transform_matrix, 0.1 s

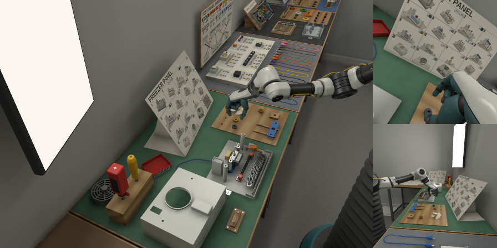R 488 -510 96, 8 8 -99, 70 -71 0, 22, tips 15 21 124, 15 73 125, 6 44 74, -10 40 66, -21 38 59. Base. Camera 994 415 927, -22 -73 -64, -95 32 -3
matrix: 0.709 0.700 0.082 0.488 0.696 -0.714 0.078 -0.510 0.113 0.002 -0.994 0.096; gripper: 0.022; thumb: 0.015 0.021 0.124; index: 0.015 0.073 0.125; middle: 0.006 0.044 0.074; ring: -0.010 0.040 0.066; little: -0.021 0.038 0.059
base: 0.000 0.000 0.000

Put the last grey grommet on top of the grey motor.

matrix: 0.703 0.704 0.097 0.477 0.698 -0.710 0.094 -0.534 0.135 0.002 -0.991 0.061; little: -0.021 0.039 0.059
base: 0.000 0.000 -0.001
